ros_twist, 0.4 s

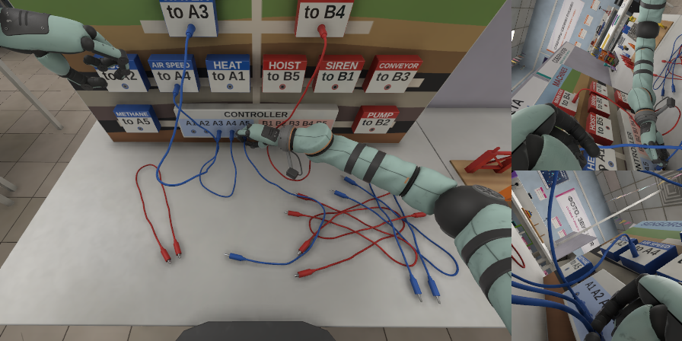R 604 36 71, 38 59 -71, 11 74 67, 0, tips 14 31 90, 16 45 92, 6 37 53. L 479 205 324, 35 -23 -91, -18 94 -30, 7, tips 14 -25 90, 15 -53 92, 5 -36 62. Base. Head 0 41. Camera 184 1 505, 59 0 -80, 0 -100 0

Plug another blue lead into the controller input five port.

right_twist: {linear: {x: 0.021, y: 0.001, z: 0.001}, angular: {x: 0.00, y: 0.00, z: 0.00}}
right_gripper: {position: 0.000}
right_thumb: {thumb_x: 0.000, thumb_y: 0.010, thumb_z: -0.006}
right_index: {index_x: 0.002, index_y: -0.009, index_z: -0.007}
right_middle: {middle_x: 0.000, middle_y: 0.000, middle_z: 0.000}
left_twist: {linear: {x: -0.001, y: 0.000, z: 0.000}, angular: {x: 0.00, y: 0.00, z: 0.00}}
left_gripper: {position: 0.007}
left_thumb: {thumb_x: 0.000, thumb_y: 0.000, thumb_z: 0.000}
left_index: {index_x: 0.000, index_y: 0.000, index_z: 0.000}
left_middle: {middle_x: 0.000, middle_y: 0.000, middle_z: 0.000}
cmd_vel: {linear: {x: 0.000, y: 0.000}, angular: {z: 0.000}}
head: {pan: 0.00, tilt: 0.00}
